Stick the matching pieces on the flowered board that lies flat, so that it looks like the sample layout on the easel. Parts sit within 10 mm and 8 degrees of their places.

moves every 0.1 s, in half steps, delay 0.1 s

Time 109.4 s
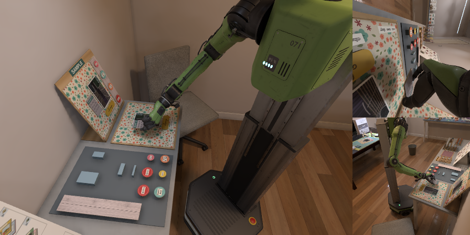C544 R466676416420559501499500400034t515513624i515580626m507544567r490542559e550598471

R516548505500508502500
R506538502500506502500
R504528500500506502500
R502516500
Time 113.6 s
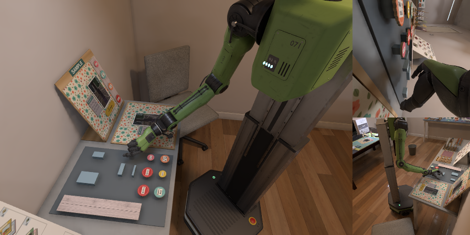C544 R450680377414551508481483403048t516503625i515590626m507543574r490540566e550624432

R467482403
R472480401
R476478402498500498500
R478472402
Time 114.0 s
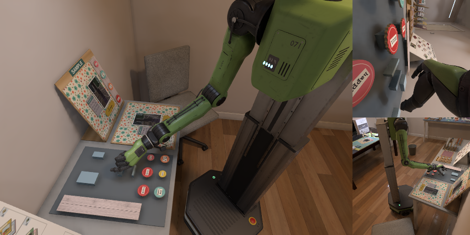C544 R444676357415551509480483404048t515503625i515590626m507543574r490540566e545627414

R482470400498498498500
R484466400498496500500
R487466405498494500500
R491466413
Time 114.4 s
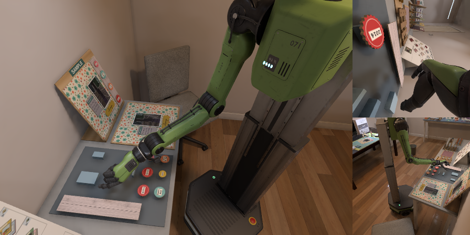C544 R440670339415552506482482403048t515503625i515590626m507543574r490540566e542626402

R494468425498494498500
R497472438
R499480458500496500500
R502492480
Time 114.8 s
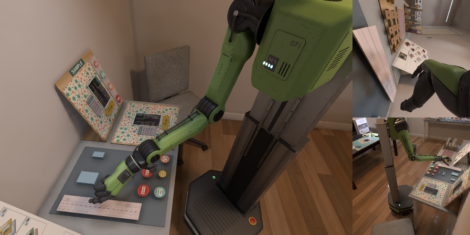C544 R438663324415553503485481403048t515503625i515590626m507543574r490540566e538624389

R500498494
hold
hold
R500518494508498497500
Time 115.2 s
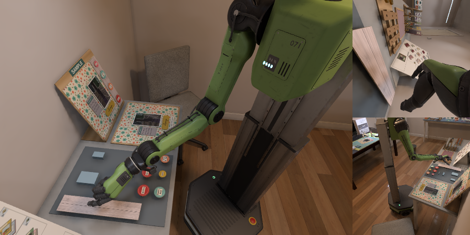C544 R438663323415552503486481403048t515503625i515590626m507543574r490540566e538624389

R501536488517494491500
R497552482519494489500
R495560482519494491500
R497562484515494493500
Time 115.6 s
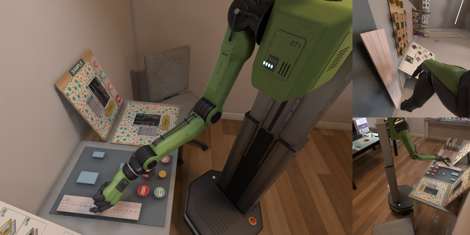C544 R438671320418557505488493401048t515503625i515590626m507543574r490540566e535622386

R499558488510496495500
R501546492
R500534496502500498500
R502518498
